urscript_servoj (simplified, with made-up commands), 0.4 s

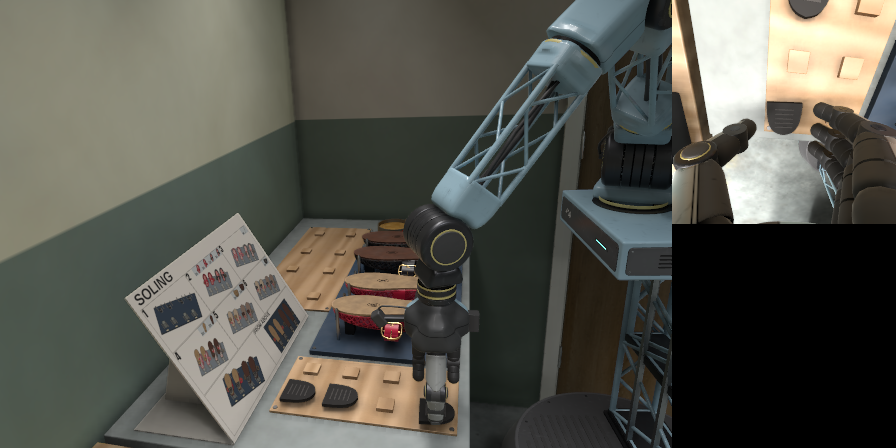R joints -65 44 -29 106 31 39 113, 531 436 53, 0 -3 -100, -8 -100 3, 74, tips 0 -50 176, 30 47 178, 0 47 178, -30 47 178. Torso joints 488. Camera 593 1146 604, 12 -94 -33, -99 -10 -6
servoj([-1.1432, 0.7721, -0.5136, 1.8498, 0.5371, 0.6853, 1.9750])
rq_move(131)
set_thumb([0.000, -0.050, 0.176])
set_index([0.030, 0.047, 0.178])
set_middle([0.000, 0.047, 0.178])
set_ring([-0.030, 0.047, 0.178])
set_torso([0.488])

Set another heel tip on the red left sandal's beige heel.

servoj([-1.1238, 0.8090, -0.4849, 1.8542, 0.5610, 0.6419, 1.9566])
rq_move(146)
set_thumb([0.000, -0.047, 0.176])
set_index([0.030, 0.043, 0.178])
set_middle([0.000, 0.045, 0.179])
set_ring([-0.030, 0.044, 0.178])
